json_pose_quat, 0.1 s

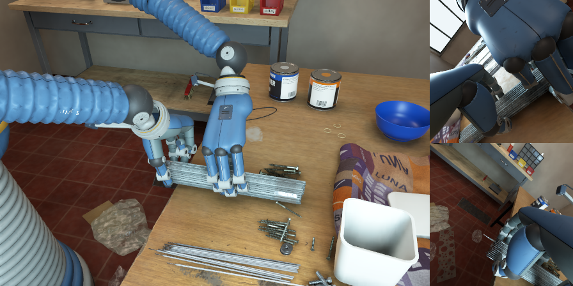R 694 164 35, 10 0 -100, 0 100 0, 60, tips 24 30 198, 41 116 200, 10 117 200, -19 67 92. L 858 162 38, 21 0 -98, 0 100 0, 59, tips 28 -29 198, 37 -114 200, 7 -114 199, -22 -108 194. Camera 1044 -543 662, -25 78 -57, 96 29 -3
{"right": {"position": [0.694, 0.164, 0.035], "rotation": [0.049, 0.001, 0.999, 0.001], "gripper": 0.060, "thumb": [0.024, 0.030, 0.198], "index": [0.041, 0.116, 0.200], "middle": [0.010, 0.117, 0.200], "ring": [-0.019, 0.067, 0.092]}, "left": {"position": [0.858, 0.162, 0.038], "rotation": [0.104, -0.002, 0.995, 0.000], "gripper": 0.059, "thumb": [0.028, -0.029, 0.198], "index": [0.037, -0.114, 0.200], "middle": [0.007, -0.114, 0.199], "ring": [-0.022, -0.108, 0.194]}}

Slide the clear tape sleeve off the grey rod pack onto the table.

{"right": {"position": [0.657, 0.165, 0.034], "rotation": [0.044, -0.003, 0.999, 0.000], "gripper": 0.046, "thumb": [0.030, 0.067, 0.189], "index": [0.040, 0.098, 0.196], "middle": [0.010, 0.097, 0.194], "ring": [-0.019, 0.068, 0.091]}, "left": {"position": [0.859, 0.163, 0.037], "rotation": [0.105, -0.004, 0.994, 0.001], "gripper": 0.044, "thumb": [0.029, -0.067, 0.190], "index": [0.037, -0.093, 0.195], "middle": [0.007, -0.102, 0.196], "ring": [-0.022, -0.104, 0.193]}}
